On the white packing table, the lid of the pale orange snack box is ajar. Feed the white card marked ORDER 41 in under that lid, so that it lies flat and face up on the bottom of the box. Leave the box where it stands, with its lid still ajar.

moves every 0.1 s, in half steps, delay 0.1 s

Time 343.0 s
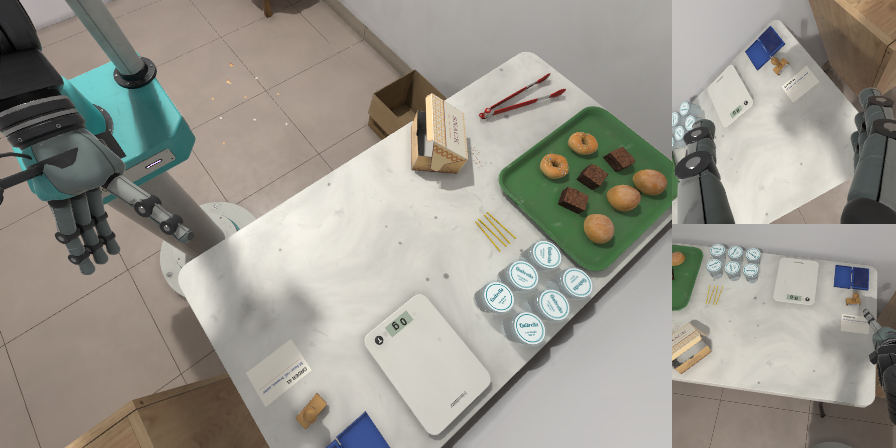C568 R447583278535571439408537490106t500436622i519562623m500562623r481562623

hold
R501508496499496501500t500503500i500496500m500496500r500496500
R503522489497490503500t500507500i500493500m500493500r500493500
R507542479494480506500t500510500i500491500m500491500r500491500
R510558470489472509500t500510499i500490499m500490499r500490499
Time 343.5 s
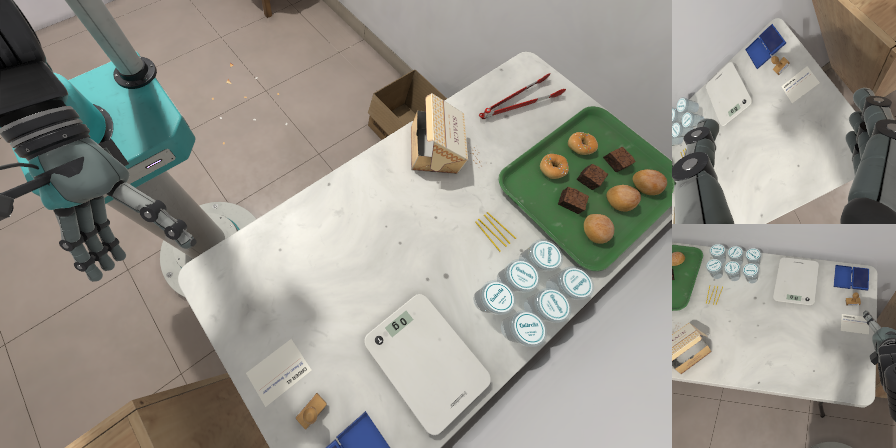C568 R447586276537570440408536485101t500441622i519557624m500557624r481557624

R514572463487466510500t500509499i500490499m500490499r500490499
R515580459486462511500t500508500i500489500m500489500r500489500
R515584456486460511500t500507500i500489500m500489500r500489500
R514584455486460511500t500506500i500489500m500489500r500489500
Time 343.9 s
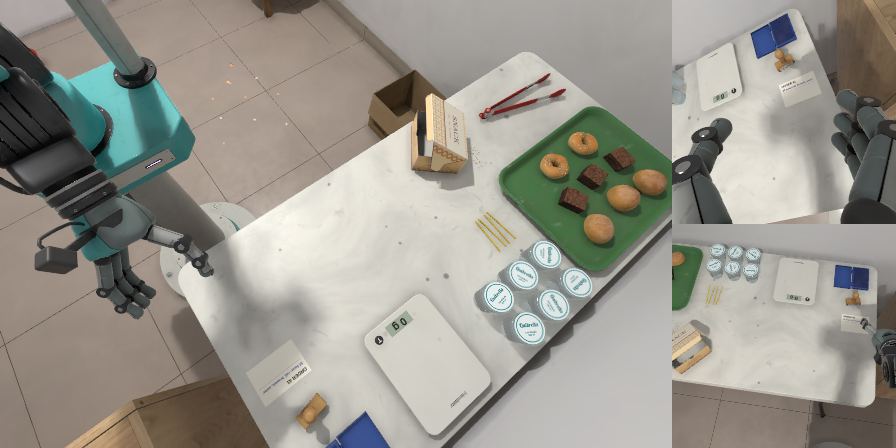C568 R451602268547568444413526459078t500451622i519544623m500544623r481544623

R514584455486460511500t500507500i500495500m500495500r500495500
R515584456484458513500t500508499i500496500m500496500r500496500
R515586456484458513500t500509499
R515584456486458511500t500506500i500494500m500494500r500494500
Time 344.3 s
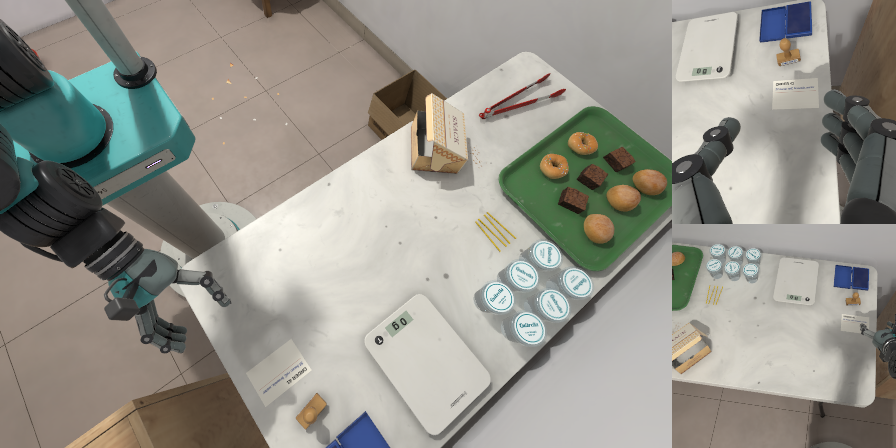C568 R454620259556568452427513432063t500458622i519536623m500536623r481536623

R514586455486458511500t500499500i500499500m500499500r500499500
R514586455484458513500t500501500
R515580459487460513500t500503500i500499500m500499500r500499500
R515574462489464511500t500503500i500501500m500501500r500501500
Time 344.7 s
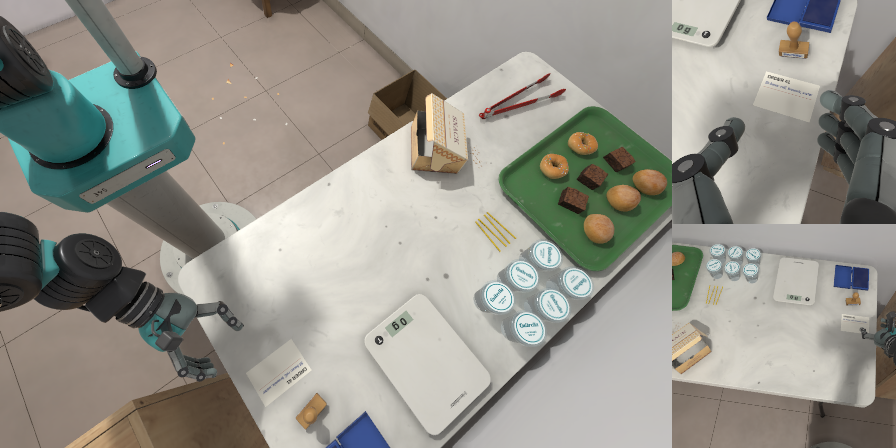C568 R458638250563569463450499413058t500461622i519534623m500534623r481534623

R511560469489470509500
R508546477492478506500
R504526487496486504500
R503510494
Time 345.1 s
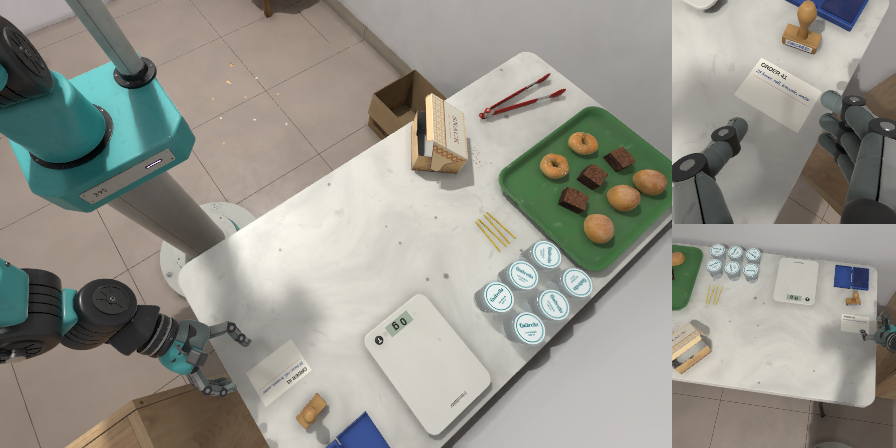C568 R460650244565570472468491406056t500463622i519534623m500534623r481534623

hold
R500500500
hold
R510504499497500500500
R527512496496498499500
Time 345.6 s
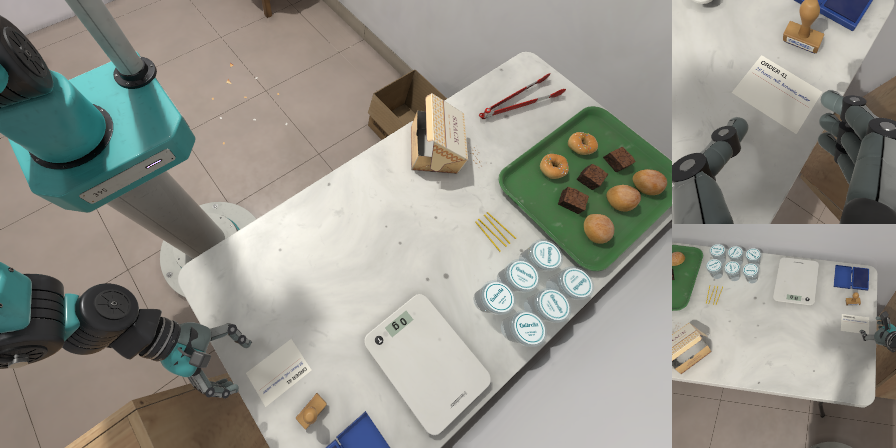C568 R460650244565571472470490405056t500464622i519534623m500534623r481534623

R548522491496496499500
R564530490494494500500
R579536489492492500500
R582538486490492499500
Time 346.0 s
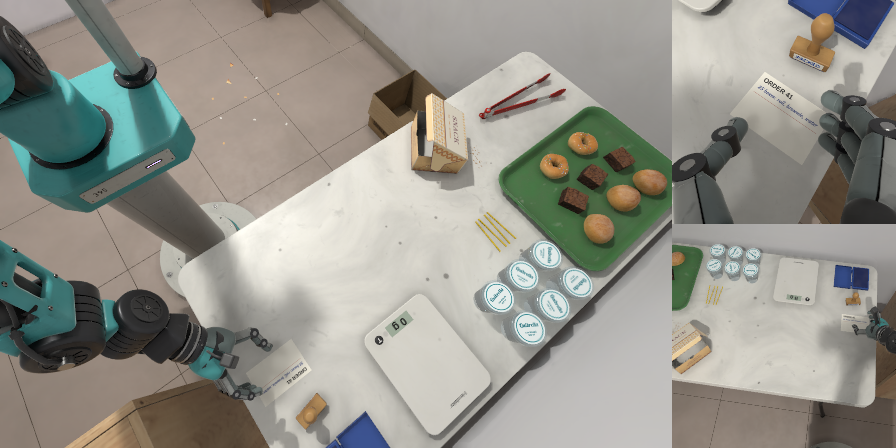C568 R471655242566570472473487405056t500464622i519534623m500535623r481535623

R575540487492492497500
R559540491493494499500
R540540494
R518536499
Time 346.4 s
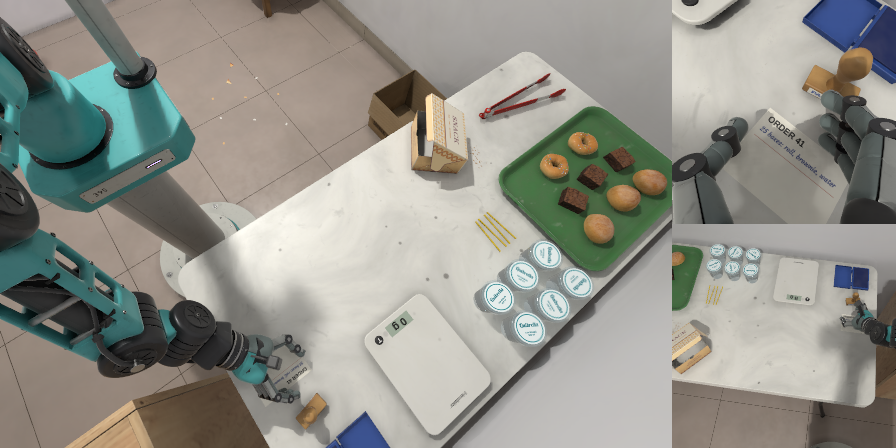C568 R486664240568567472478482404056t500464622i519535623m500535623r481535623

R501530499
R500524500
R499516499
R497510500
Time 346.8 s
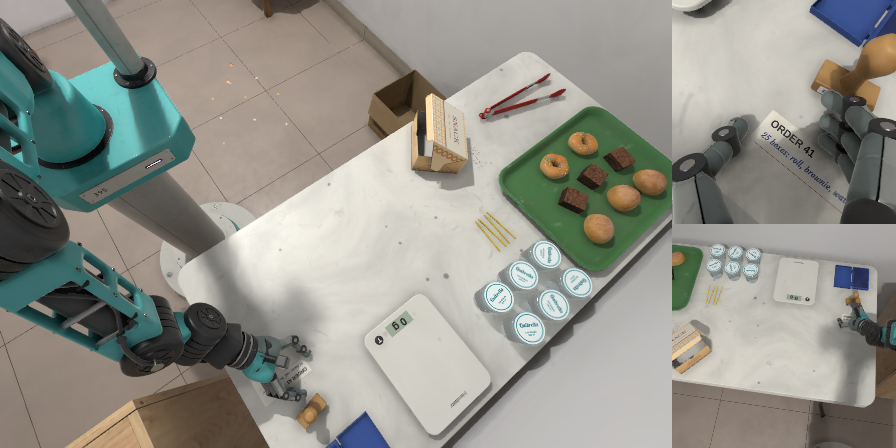C568 R487669240569567472478482404055t500464622i519535623m500535623r481535623

hold
hold
R489508500
R480506500499504501500
R466506500499510501500
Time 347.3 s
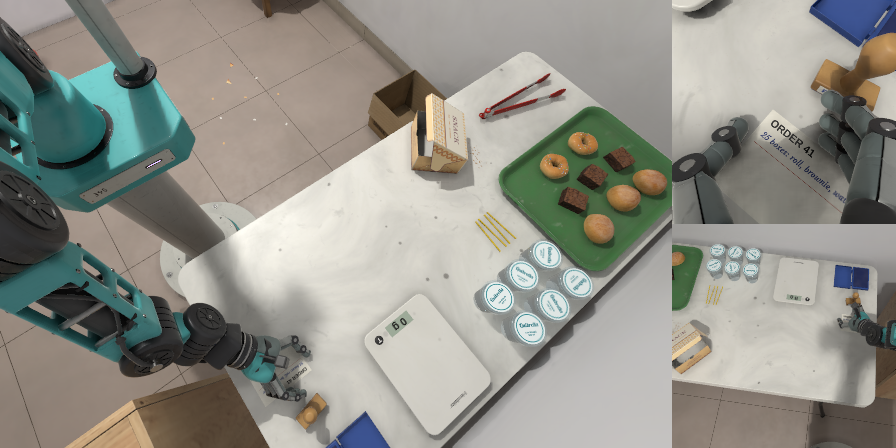C568 R487669239569567472478482404056t500464622i519535623m500535623r481535623

R453506501499516501500
R445506502500520503500
R445506504501522501500
R443506506500522503500
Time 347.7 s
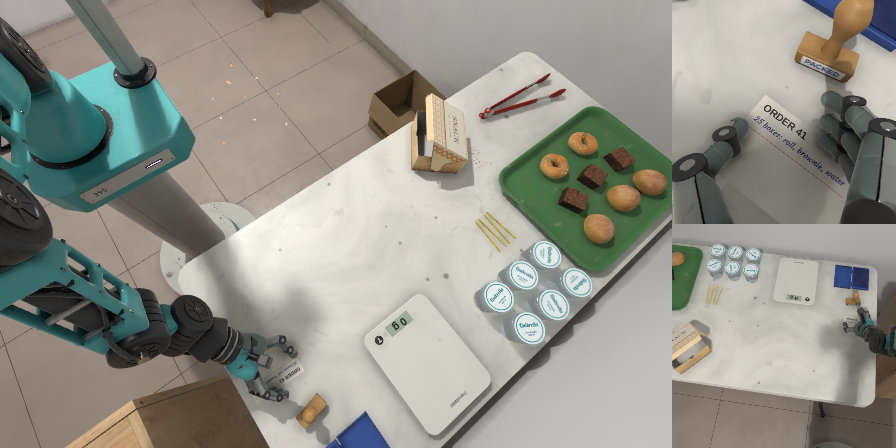C568 R479669239566567464468482407055t500464622i519535623m500535623r481535623

R443508509499522501500
R449508509499520501500
R456508510500516503500
R473508507
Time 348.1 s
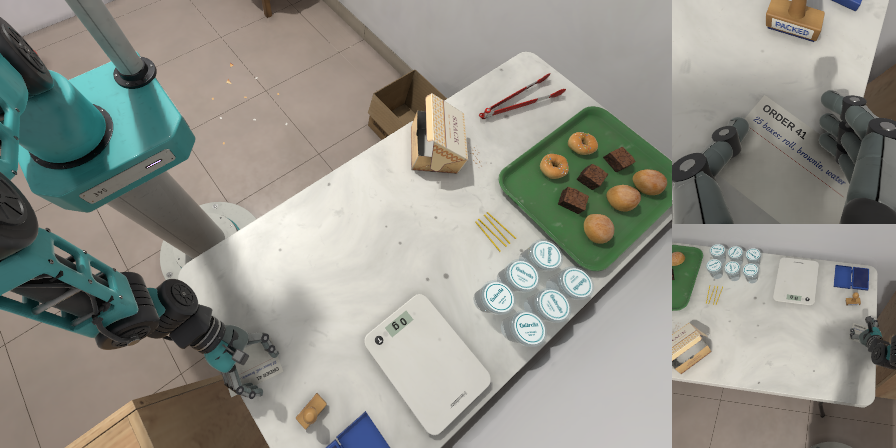C568 R468669240560566454454482413055t500464622i519535623m500535623r481535623

R487508504500504503500
hold
Rr500499500
R494508503t500499500
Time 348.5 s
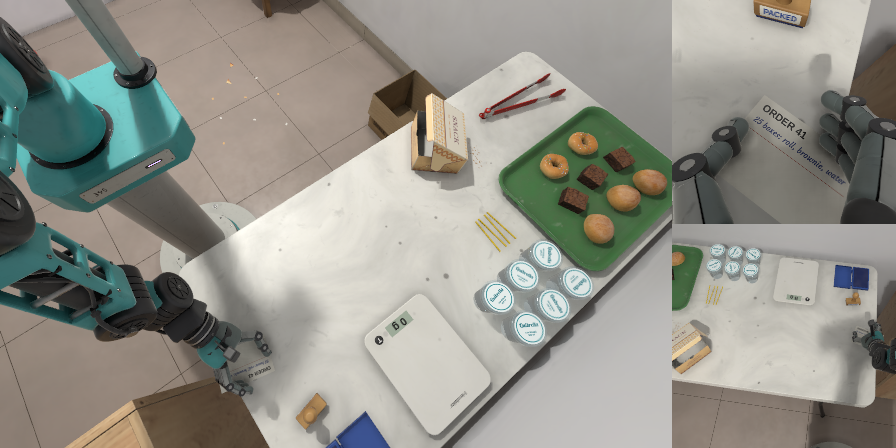C568 R465669241558566452450482415055t500464622i519535623m500535623r481535623

R483508506500504503500t500499501
R470508510501510501500
R462508513501514501500
R460508511500516503500
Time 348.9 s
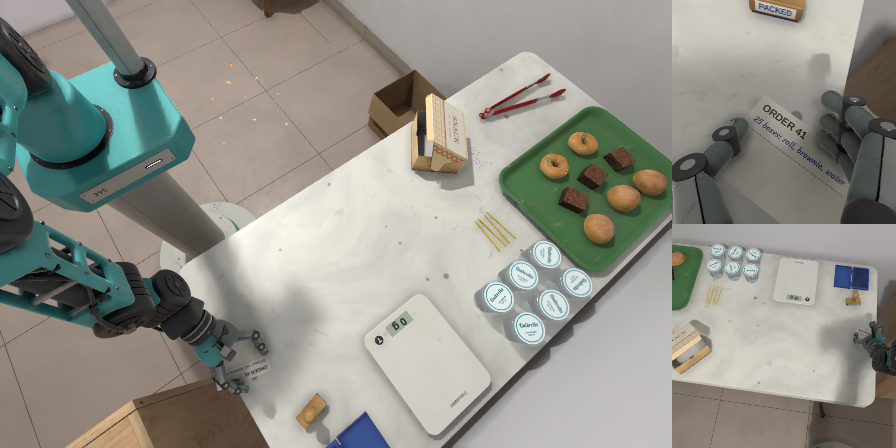C568 R462669242556566450447482417056t500464622i519535623m500535623r481535623

R462508513501516504500r500498501
R465508513501514504500r500499500
R475508509
R489504503t500501500i500498500m500498500r500498500
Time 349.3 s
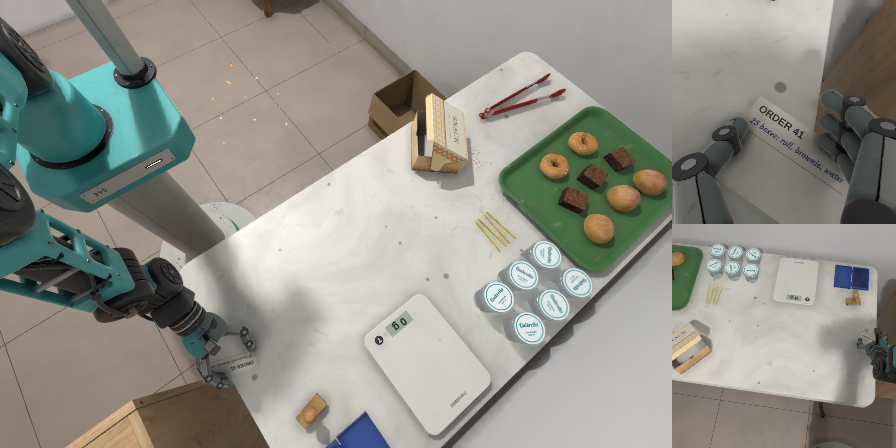C568 R455669244550566445439483423056t500463622i519535623m500535623r481534623

R497488500500496508500t500505499i500495500m500495500r500495500
R501468499500488514500t500508499i500491500m500491500r500492500
R497462497500480517500t500511500i500489500m500489500r500490500
R486472500500472520500t500512500i500490500m500490500r500493500
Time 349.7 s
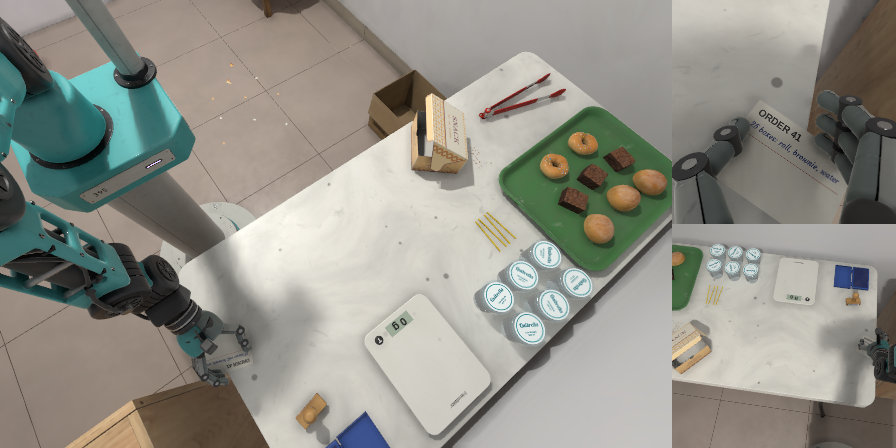C568 R454666244549569446442480421049t500467622i519530623m500530623r481530623

R476484501500464523500t500505500i500495500m500495500r500495500
R470492501499456521500t500505500i500496500m500496500r500495500
R467496501497452517500t500506498i500497499m500497499r500496499
R467498501497450511500t500518495i500491498m500491498r500491498
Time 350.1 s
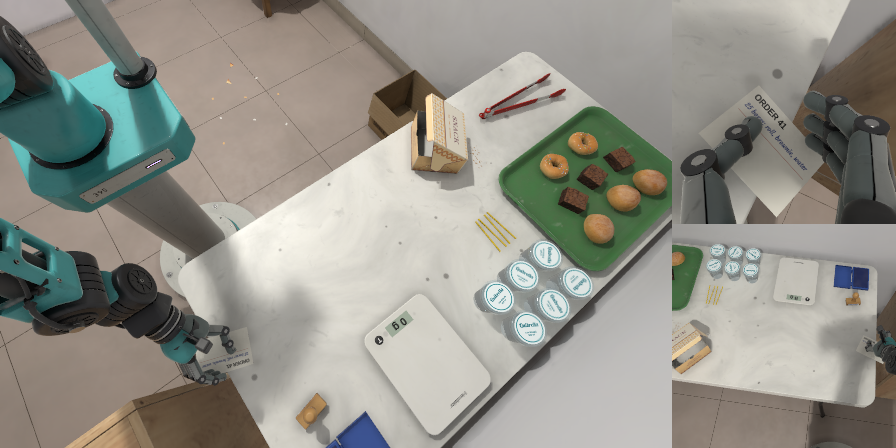C568 R450662245549576458466473410032t500475622i519522623m500522623r481522623

R469498503494450506500t500502500i500499500m500499500r500499500
R467500501492450503500
R469500503487450499500
R470500501486452494500
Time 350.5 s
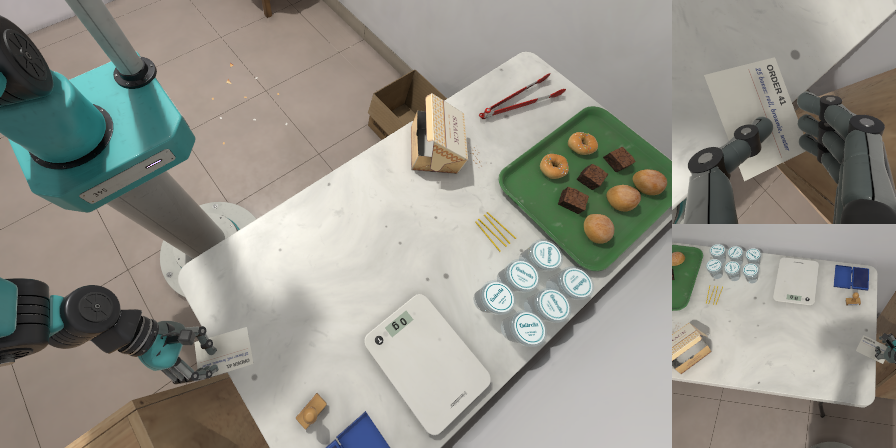C568 R443662245557578475502468405021t500482621i519518623m500518623r481519623

R470500501483454492500i500501500m500501500
R472500503480454489500
R472500503476456487500
R475502503475458486500
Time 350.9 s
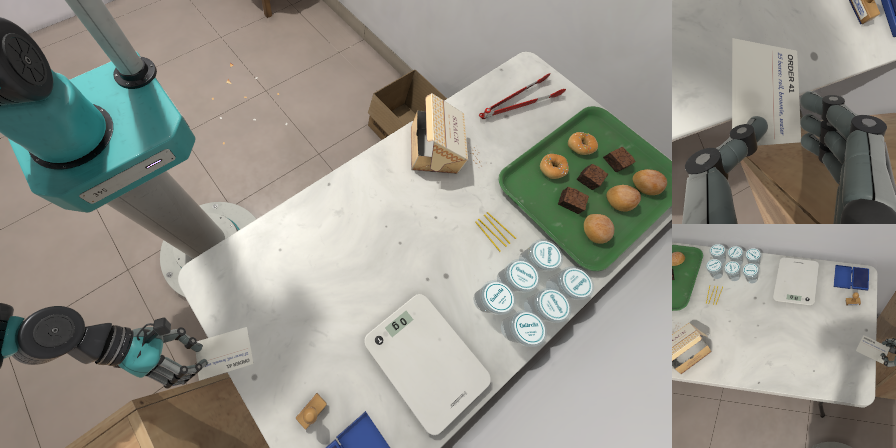C568 R437662246568572487531455416025t500479622i519520623m500520623r481520623

R475500503472460483500
R475500503470462482500
R475502503469466480500
R477502503466468480500
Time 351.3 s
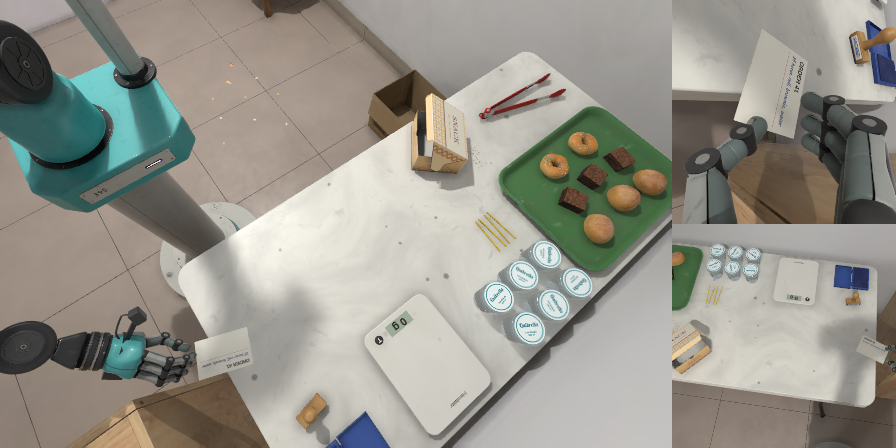C568 R433661247577563494545439435026t500479622i519520623m500520623r481520623

R477502503465468479500
R477502503465470479500
R482510501467474482500
R487520501469478483500
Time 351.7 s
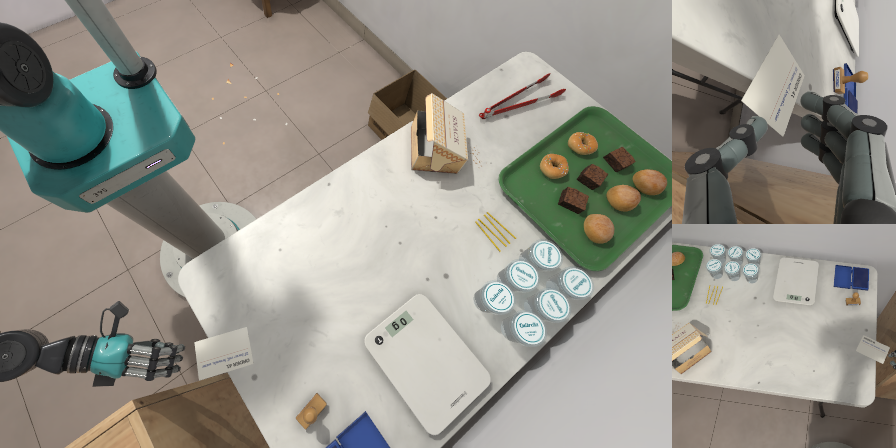C568 R427661248588548500546417468026t500479622i519520623m500520623r481520623

R493534501469482483500
R496542501472484483500
R500538500479488487500
R500528500484492493500
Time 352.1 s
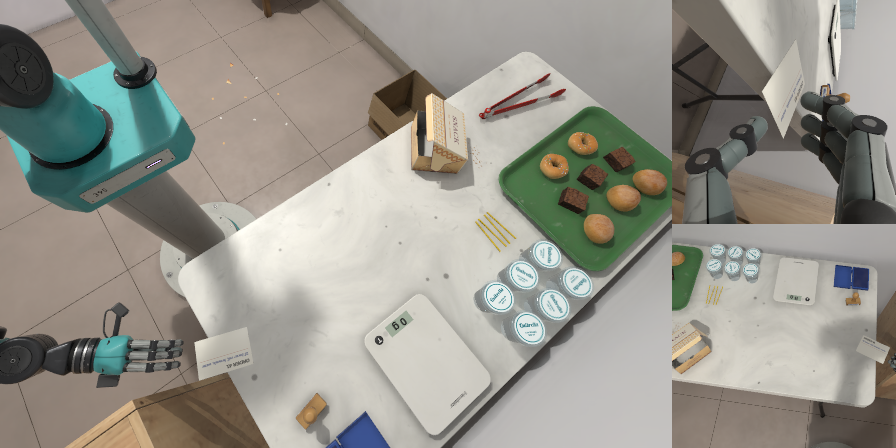C568 R426668248593537504538408494026t500479622i519520623m500520623r481520623

R500516500492496497500
hold
hold
hold
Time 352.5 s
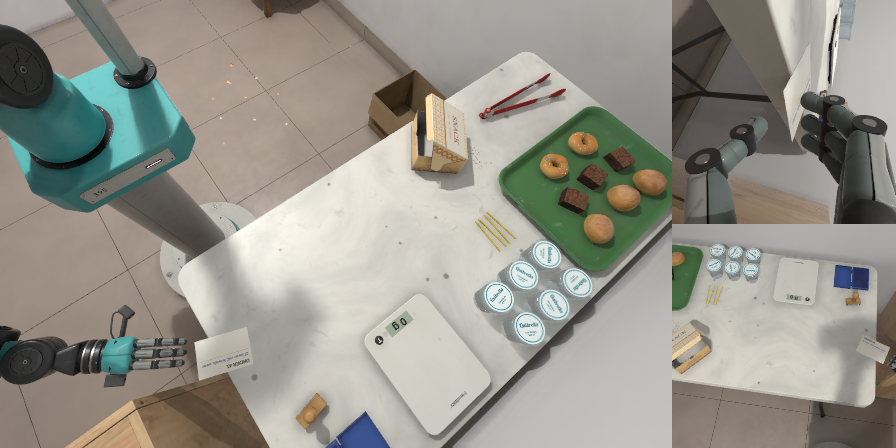C568 R426671248594535505534406502026t500479622i519520623m500520623r481520623

R517504500500496500500
R534506503500494500500
R542506503500492500500
R537506503500492500500
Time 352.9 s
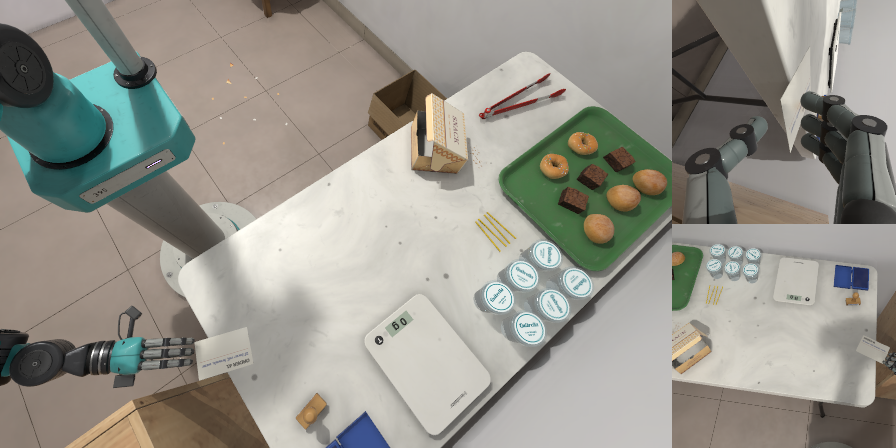C568 R430672248594535508534406503026t500479622i519520623m500520623r481520623

R524504501
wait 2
Rt500501500i500499500m500499500r500499500
Rt500505500i500496500m500496500r500495500
hold
